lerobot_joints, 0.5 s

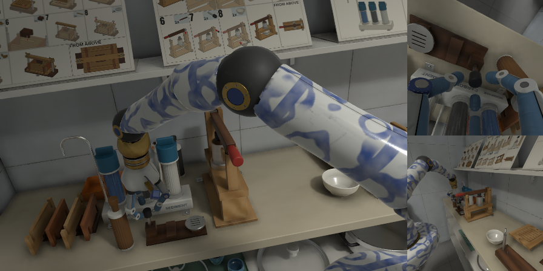R joints -50 53 -11 66 6 54 -39, 517 426 100, 14 5 -99, 16 98 7, 38, tips 0 -27 146, 23 13 146, -23 13 146. Torso joints 536. Camera -132 354 585, 89 -14 -43, -20 -97 -11
{"j1.pos": -50.2, "j2.pos": 53.1, "j3.pos": -10.7, "j4.pos": 65.8, "j5.pos": 6.0, "j6.pos": 54.1, "j7.pos": -39.4, "grip.pos": 27, "thumb_x.pos": 0.0, "thumb_y.pos": -27.5, "thumb_z.pos": 145.8, "index_x.pos": 22.8, "index_y.pos": 12.9, "index_z.pos": 146.2, "middle_x.pos": -23.5, "middle_y.pos": 13.4, "middle_z.pos": 146.3, "t1.pos": 535.6}

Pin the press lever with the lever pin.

{"j1.pos": -50.0, "j2.pos": 54.1, "j3.pos": -10.4, "j4.pos": 66.4, "j5.pos": 6.0, "j6.pos": 52.5, "j7.pos": -39.5, "grip.pos": 17, "thumb_x.pos": 0.0, "thumb_y.pos": -20.6, "thumb_z.pos": 144.4, "index_x.pos": 14.2, "index_y.pos": 8.4, "index_z.pos": 143.8, "middle_x.pos": -15.0, "middle_y.pos": 8.8, "middle_z.pos": 143.8, "t1.pos": 535.7}
